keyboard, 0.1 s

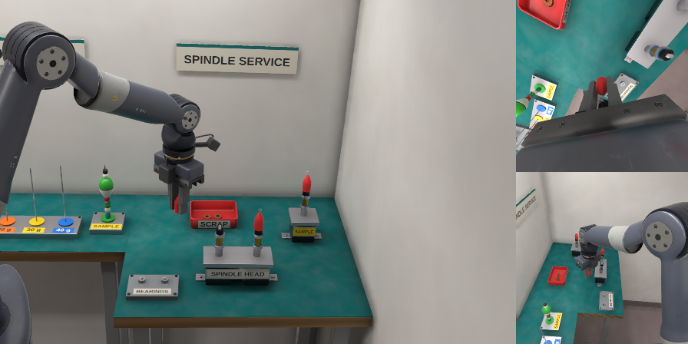R -134 771 1250, -1 100 0, 76 0 -65, 19. Base. Camera 921, 3 48 88, 100 -6 0

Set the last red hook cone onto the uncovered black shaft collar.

> d9 r8 s6 q4 x19
